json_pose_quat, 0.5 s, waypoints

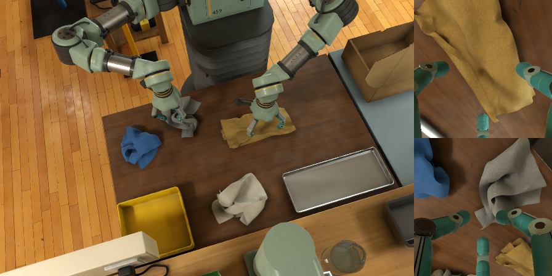R 399 -299 919, 0 1 -100, -17 99 1, 41, tips 0 -28 147, 25 14 146, -25 14 147. L 498 -3 860, 1 1 -100, -100 -1 -1, 99, tips 0 56 147, 50 -28 147, -51 -29 147. Base. Camera 1000 -261 1953, -42 5 -91, 27 96 -7
{"right": {"position": [0.399, -0.299, 0.919], "rotation": [0.003, -0.085, 0.996, 0.004], "gripper": 0.041, "thumb": [0.000, -0.028, 0.147], "index": [0.025, 0.014, 0.146], "middle": [-0.025, 0.014, 0.147]}, "left": {"position": [0.498, -0.003, 0.860], "rotation": [0.004, -0.710, 0.704, 0.000], "gripper": 0.099, "thumb": [0.000, 0.056, 0.147], "index": [0.050, -0.028, 0.147], "middle": [-0.051, -0.029, 0.147]}, "base": [0.000, 0.000, 0.000]}

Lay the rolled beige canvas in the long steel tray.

{"right": {"position": [0.404, -0.298, 0.917], "rotation": [0.000, -0.085, 0.996, 0.003], "index": [0.025, 0.014, 0.147]}, "left": {"position": [0.502, -0.002, 0.857], "rotation": [0.001, -0.711, 0.704, 0.002], "thumb": [0.000, 0.057, 0.147]}, "base": [0.001, 0.000, 0.001]}
